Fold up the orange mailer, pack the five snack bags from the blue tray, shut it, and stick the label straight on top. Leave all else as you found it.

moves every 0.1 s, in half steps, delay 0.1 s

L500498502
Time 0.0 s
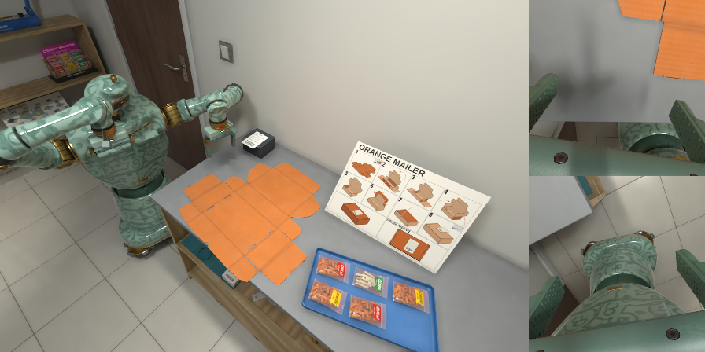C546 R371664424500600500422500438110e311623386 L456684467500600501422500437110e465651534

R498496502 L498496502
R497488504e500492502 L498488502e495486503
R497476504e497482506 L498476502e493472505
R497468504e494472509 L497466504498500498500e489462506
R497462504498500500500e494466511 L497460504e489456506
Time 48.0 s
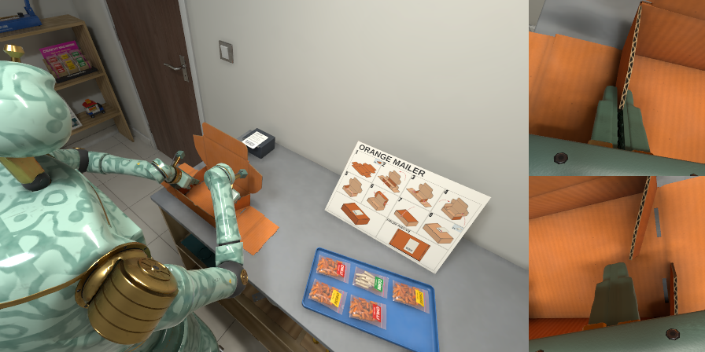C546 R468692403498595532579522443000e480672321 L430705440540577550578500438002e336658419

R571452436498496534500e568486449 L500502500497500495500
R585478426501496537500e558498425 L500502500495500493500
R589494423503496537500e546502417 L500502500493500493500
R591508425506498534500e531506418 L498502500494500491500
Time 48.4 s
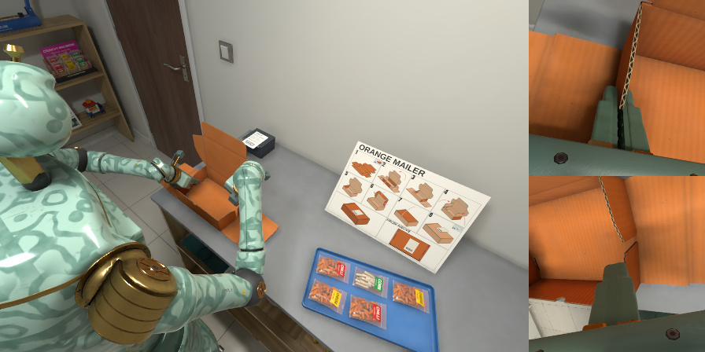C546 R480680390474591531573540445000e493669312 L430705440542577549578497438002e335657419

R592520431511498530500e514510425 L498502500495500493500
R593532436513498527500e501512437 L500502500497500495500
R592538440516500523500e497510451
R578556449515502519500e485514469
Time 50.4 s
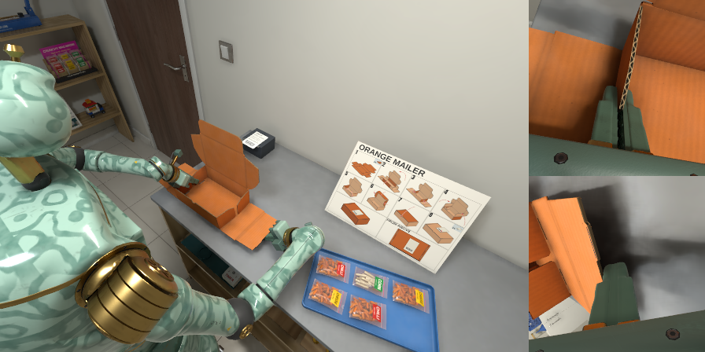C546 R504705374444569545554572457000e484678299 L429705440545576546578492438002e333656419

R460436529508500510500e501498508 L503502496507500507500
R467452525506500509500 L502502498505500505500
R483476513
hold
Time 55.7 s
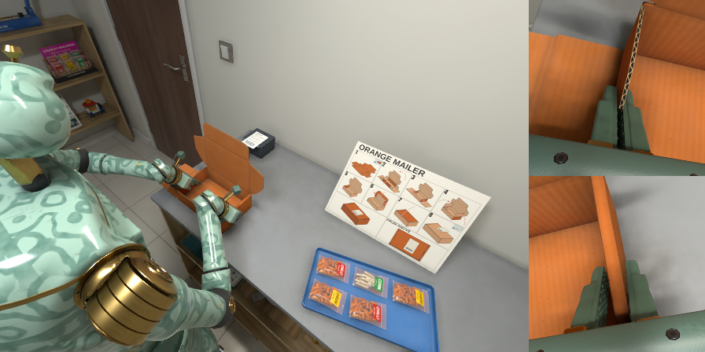C546 R478703399536581547578501438018e472682306 L430705439540577550578500438003e337658419

hold
R500514502
R500504502
R500500502
R500502500498500500490
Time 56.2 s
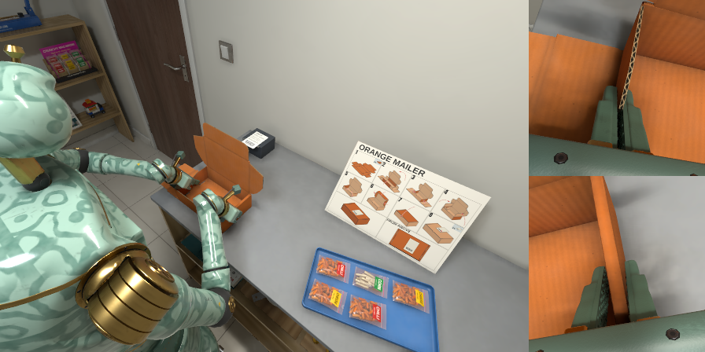C546 R478703399535581546578501438017e471682306 L430705439540577550578500438003e336658419

R500514498498500498492
R500524500498500498493
R500526500496500499494
R500522500496500501494
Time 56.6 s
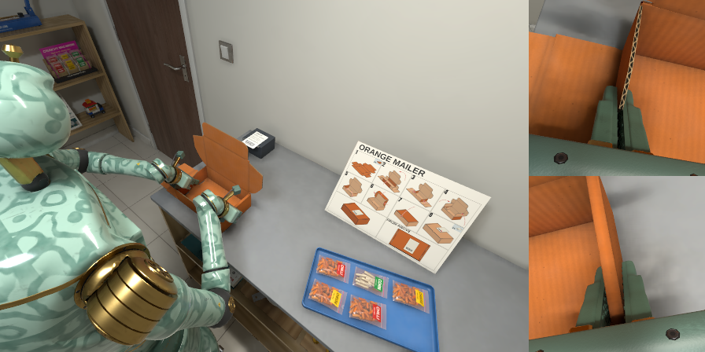C546 R478704399537581546578500437010e471682306 L430705440540577550578500438003e336658419

R498520502497500504495
R498518502498500502495
R498518502498500502495
hold
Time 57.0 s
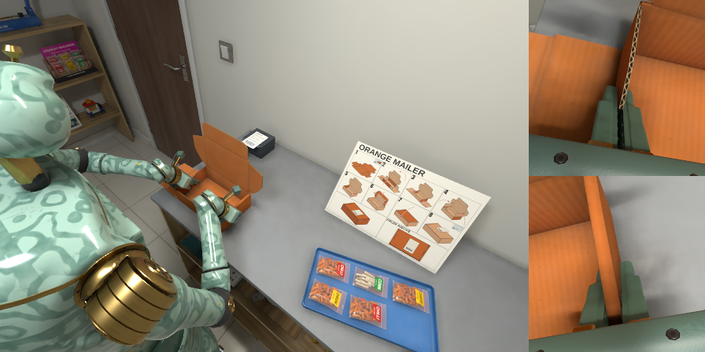C546 R478705399537581545578499438009e471682306 L430705439540577550578500438003e336658419

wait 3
R498518502500500502510
R498520502
hold
hold
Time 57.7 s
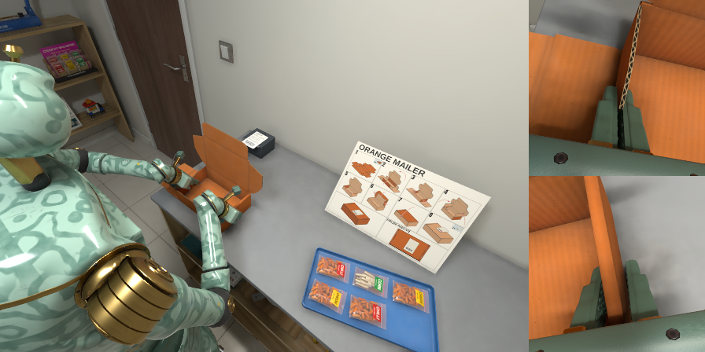C546 R477706399536582545578500438019e471682306 L430705439540577550578500438002e336658419

hold
R504512503502500498491
hold
R502512502
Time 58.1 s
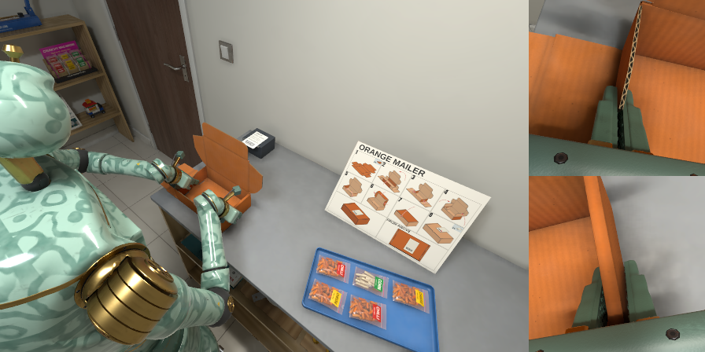C546 R477706399535582544578500438012e471682307 L429705439540577550578500438002e336658419

hold
hold
R502506502502500498489 L502502502500502498518
R502500502 L500496500500502500500
R499498504 L494476491493502503500
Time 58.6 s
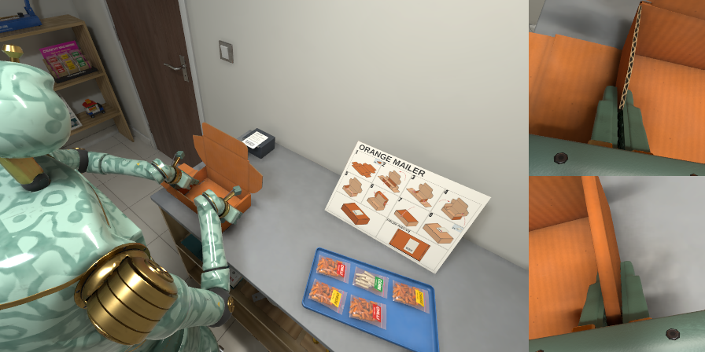C546 R478706398535583544578500438009e471682307 L429705439540577550578500438004e336658419

R500498502 L481446482485504505500
R500498500 L465422479472506507500
L450414485458510507500
L435440513439518501500
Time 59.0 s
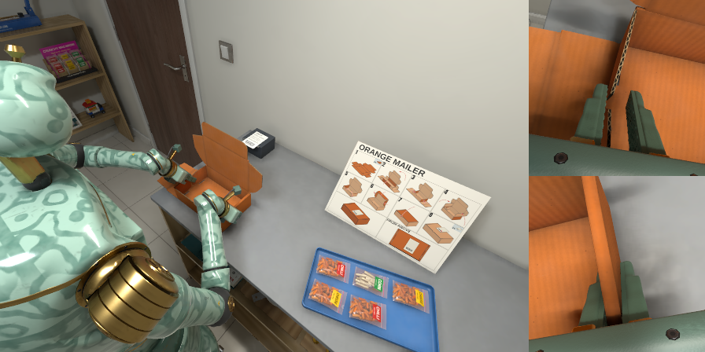C546 R478705399536582545578500438009e471682307 L426696437538583541577496436020e333653422

L423470545426522493500
R500500500502500502500 L418488569424518484500
R500498500505500505500 L419498577431514479500
R502498498507500507500 L421510577445510480500
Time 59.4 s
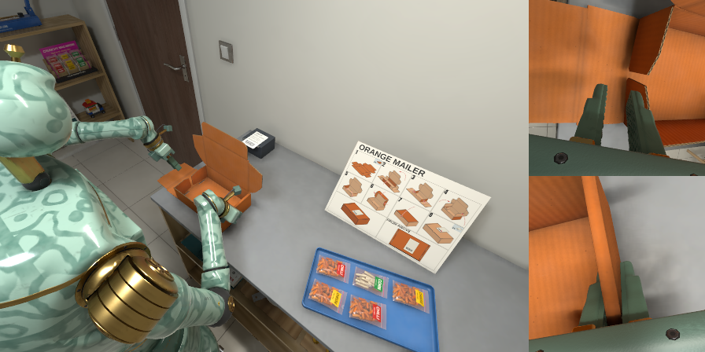C546 R478705399535582545578500438009e471682306 L410688444543590493568462437020e318636425

R502498498507500507500e514498488 L423524575459506482500
R500498498507500507500 L431546567466502486500
R500500498505500505500 L443564555472502489500
L469568527485502493500
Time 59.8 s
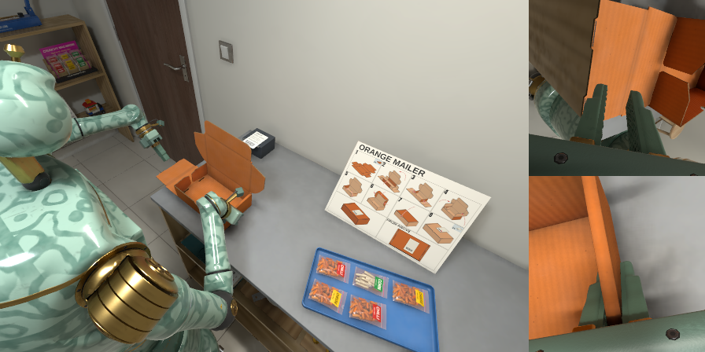C546 R478705399532582549578507438009e473682304 L394693459553575461558434451020e321637425

L493562505
L503538494500500502500
L503514496
hold
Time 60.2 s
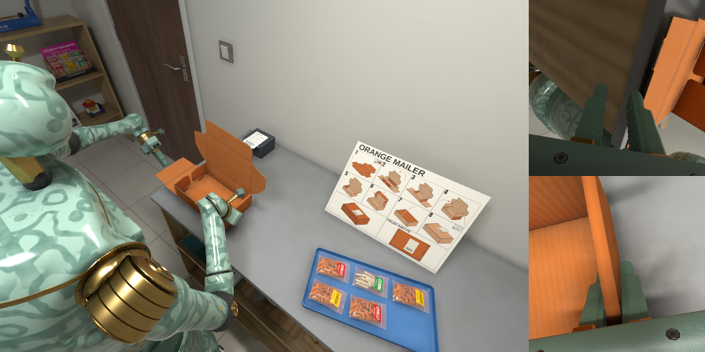C546 R478705399531581549578508438009e473682304 L391705463556570455555429456020e329644426

hold
L516506489502500500479
L530510479
L540504471498500498500
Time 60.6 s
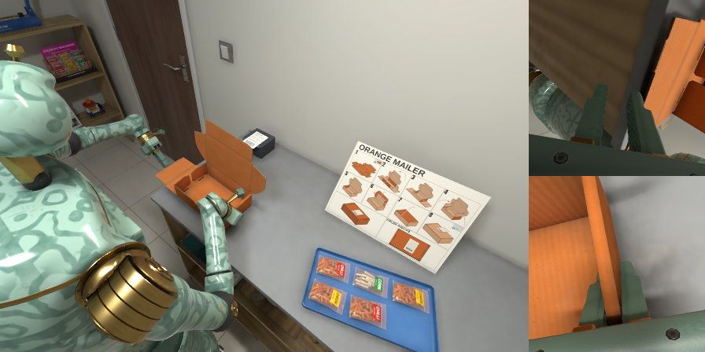C546 R478705399531582549578508438009e473682304 L392706462555570456555429456009e329644426

L540490469
R498498500498500498500 L536466472497500495500
R498498502495500493500 L531444473493500493500
R495500503494500491500 L536436472492500490500
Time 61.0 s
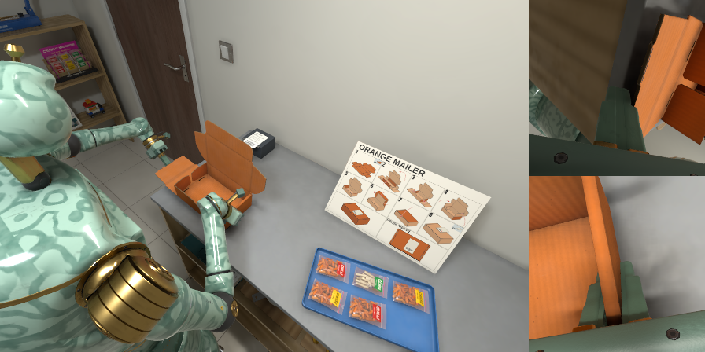C546 R478705398531582548578507438009e473682304 L400704456557569455554428457000e328645425

R496500501495500493500 L538442468492500490500
R498500502497500495500 L526464478495500493500
R498498502 L512486488
hold
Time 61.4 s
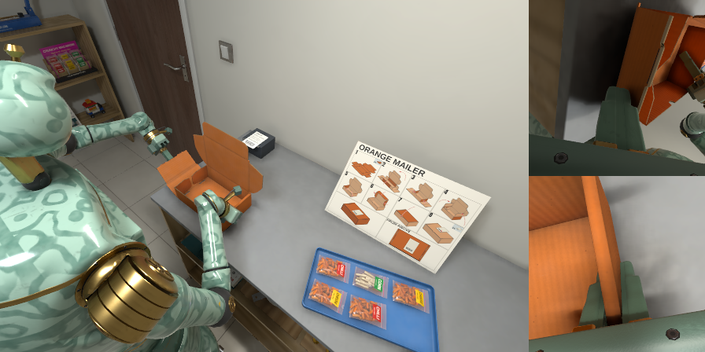C546 R478706399536582544578500437009e471681306 L406692451560564452550423460000e325643425

hold
hold
L507496493497500495540
L517494487495500493540
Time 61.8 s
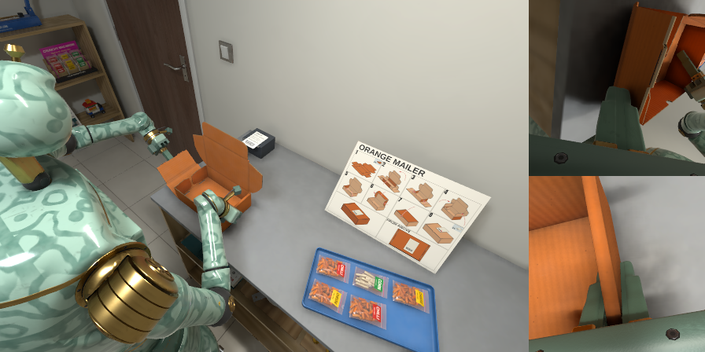C546 R478705399536582544578500437009e471682307 L407692451561563452549422461000e325643425

L526496478494500491540
L536496470492500490511
L545498464490500490500
L553500457492500490500
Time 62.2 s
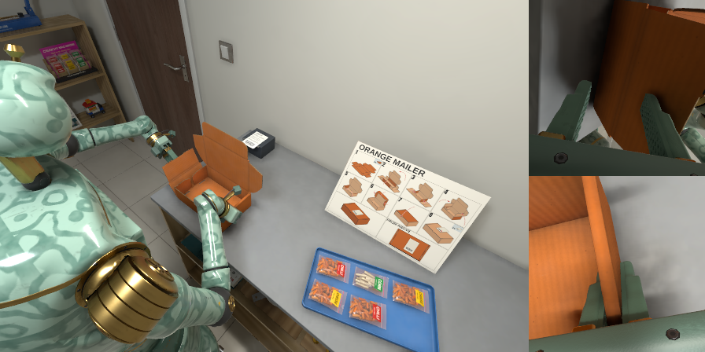C546 R478705399536582544578500437009e471681307 L413691446565556448544417465050e327645424

L557498453495500493500
L560496452500500498500
L546496462508500510500
L527496476516500521500
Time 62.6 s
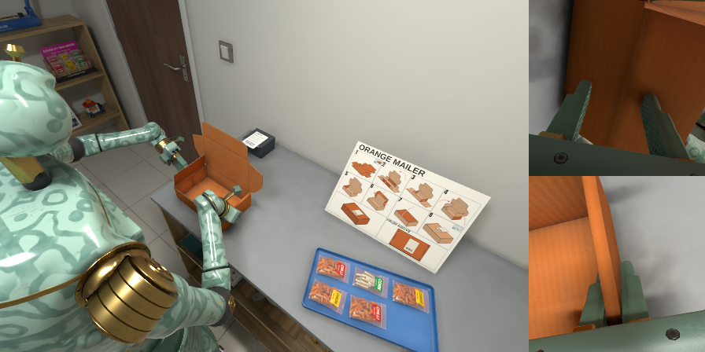C546 R478705399536582545578500438009e471681306 L425691436567553447541415467049e330649423

L515500484524500527500
L512504488529500530500
R496498501502500500500 L510506492531500528500
L507508495532498526500
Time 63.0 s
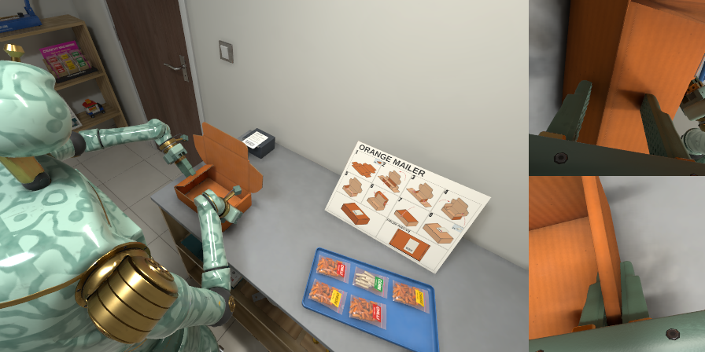C546 R478705399536582544578499438009e471681306 L428691434554573459556432454049e332645426

L505512497535498523500
L503516496537498519500
L502520498540496517500
L502522500542494514500
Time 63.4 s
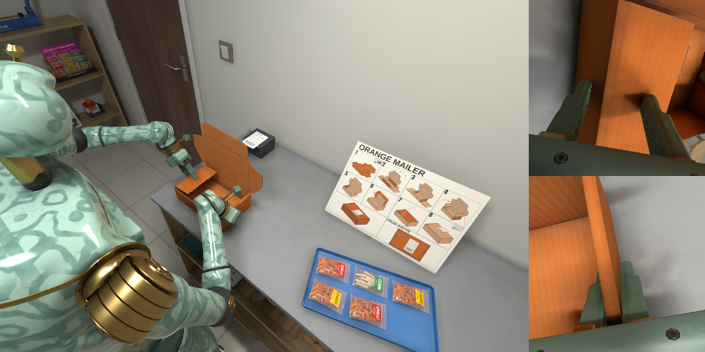C546 R478705399536582545578500438009e471681306 L429694433543588480566454440050e335643429

L504532503556488514500
L505538505569484515500
L507534505566482508500
L504528509555484500500
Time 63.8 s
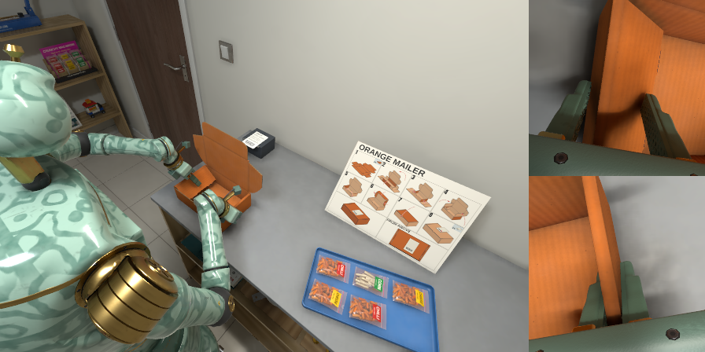C546 R478705399536582544578500437009e471681307 L430700433534591521574487434050e339646428

L491520517538490495500
R500498500 L480514523521496494500
L482508521511498496500
hold
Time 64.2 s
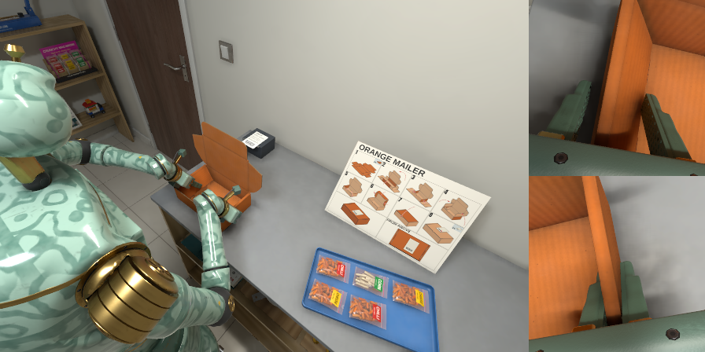C546 R478705399536582545578500437009e471682307 L429704436536583543578499437050e339652425

hold
hold
L496500501502500500460
hold
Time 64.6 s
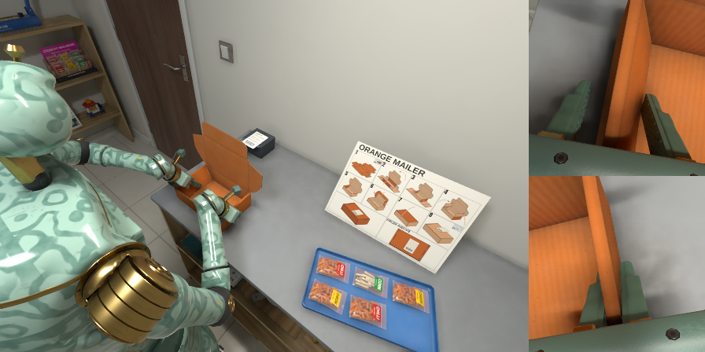C546 R478705399536582545578500437009e471682307 L429704437536582544578499437048e338652424

hold
hold
hold
hold
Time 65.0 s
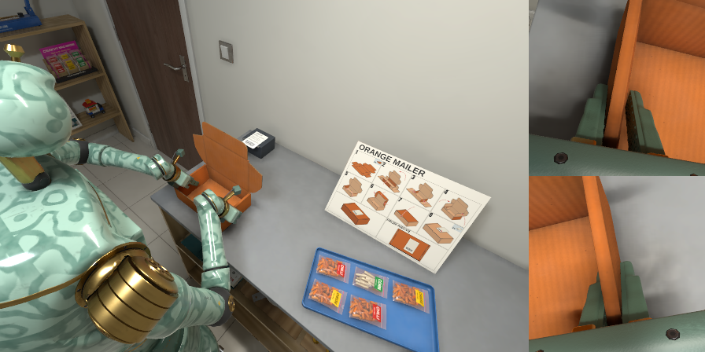C546 R478705399536582544578500437009e471681307 L428704437537582544578498437018e337652424

L498504502
L498510502
L498514502
L498518502
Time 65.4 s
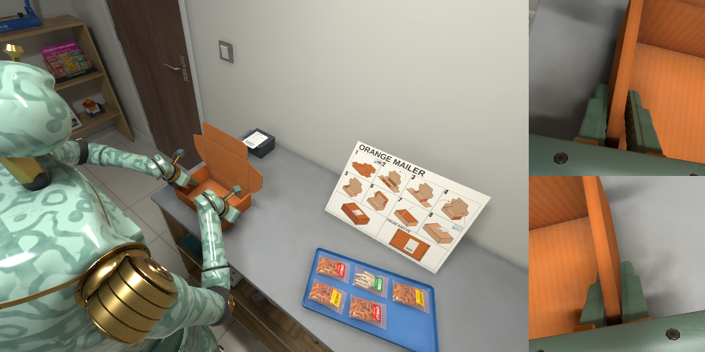C546 R478706399536583544578500437009e471681307 L428704437538581544578498437017e337652424

L498522502501498504492
L498522502499498504500
hold
hold
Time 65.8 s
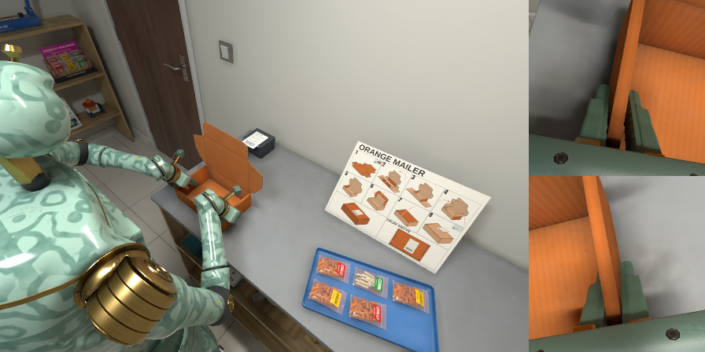C546 R478706399536583543578500437009e471681307 L428704437537581545578499437015e337652424

hold
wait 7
L498510502
L498502500
L500498500
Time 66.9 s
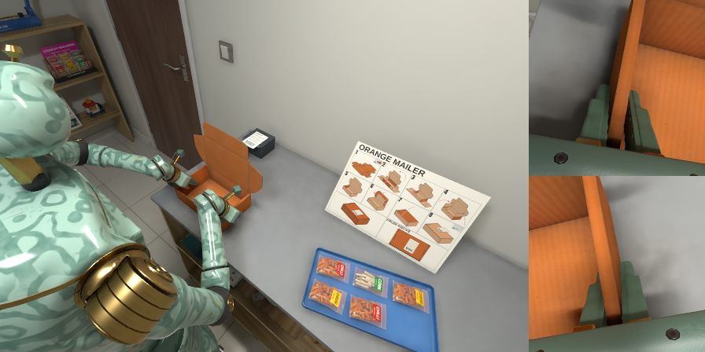C546 R478706399536583543578500437009e471682307 L428704437537581545578499438014e337652424

L500500500500500502490
L500512500
L500522498500500502495
L500524498500500502495
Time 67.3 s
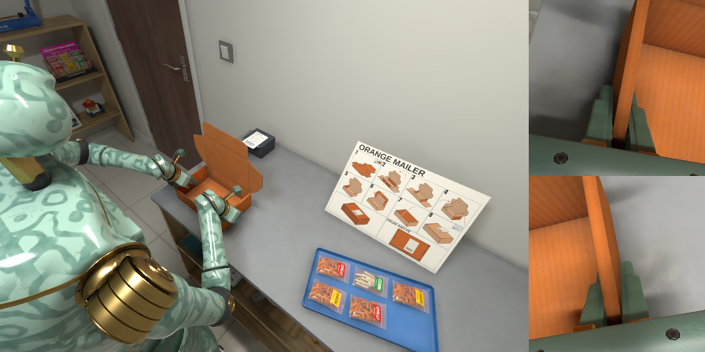C546 R478705399536582544578499437009e471681307 L428704438536582545578500438009e337652424

L498522498500500500495
hold
hold
hold
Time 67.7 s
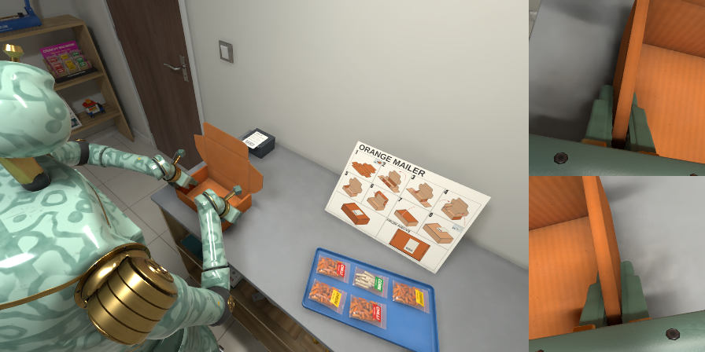C546 R478705398536583543578499437009e471681307 L428704438536582545578500437009e337652424

hold
hold
L498522498498500500510
L500524498
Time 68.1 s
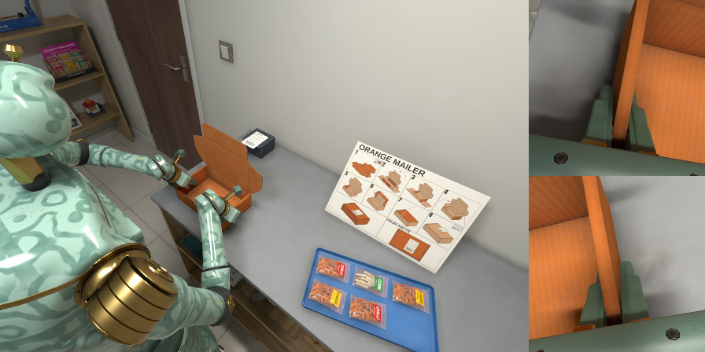C546 R478705398536583543578499437009e471681307 L428704438536582545578500437009e337652424

hold
hold
hold
L501510504502500498491
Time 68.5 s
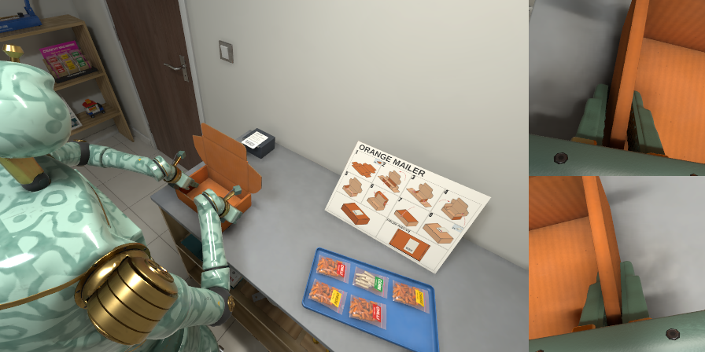C546 R478705399536583543578499437009e471681307 L428706437536583544578500437019e337653424

hold
hold
hold
hold
L502504502502500498519
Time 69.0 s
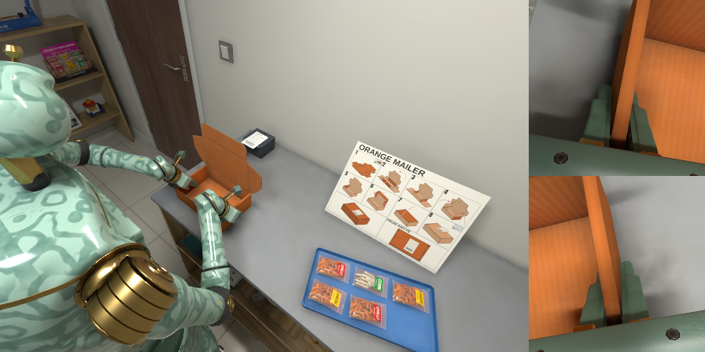C546 R478705399536583543578499437009e471681307 L428706437535583544578500437011e338653424

L502494500
L497470495495500503500e504482513
L492442488486500512500
R500498498 L486408477474500520500
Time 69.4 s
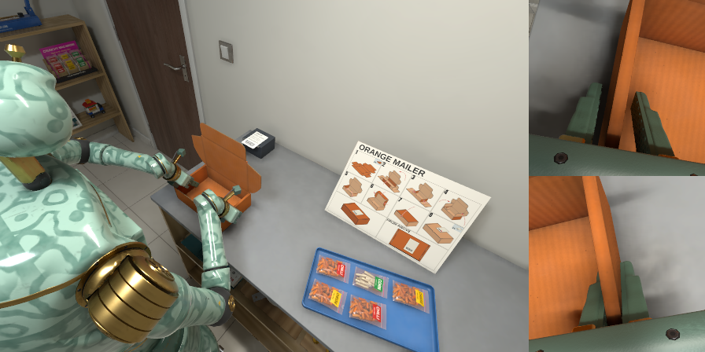C546 R478705399536582545578500438009e471682307 L427702436533585541578500437030e338651425

R505498497 L492386464465500524500
R520498491 L529388450466502518500
R540498481 L572404442470504511500
R567500469e547492464 L597418436473504503500
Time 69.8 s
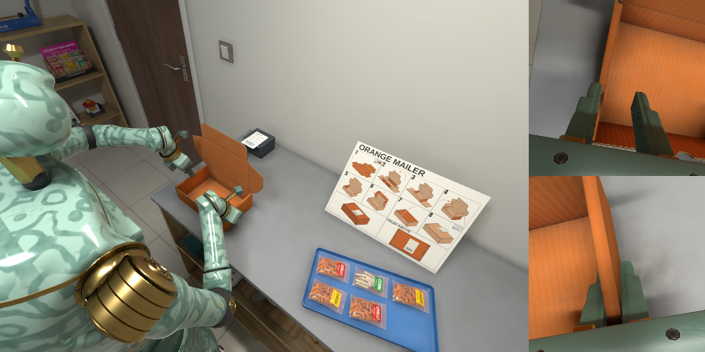C546 R480705398536582545578500438009e472681306 L430681428522595521578496437030e346641432

R586500461e562486452 L604422433476504500500
R595498456e562482448 L604424433478504498500
R596498454e559480446 L599428439478504498500
R595500456e556476447 L582440450480502496500
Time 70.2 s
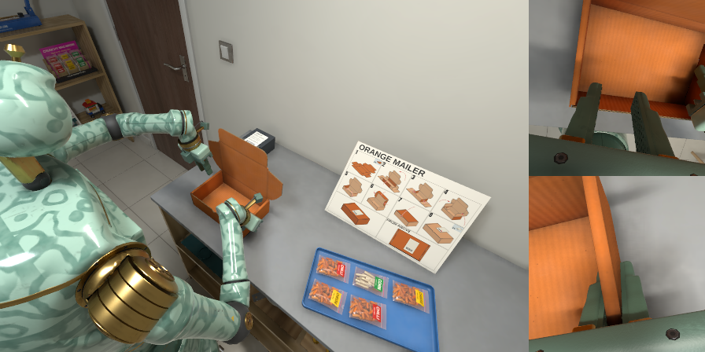C546 R498705390536582545578500438009e483679297 L452665415522598504576486437030e371632434

R595500456e554472449 L560456462486502497500
R595498456 L530476479
R593498456 L510492492
R593498456
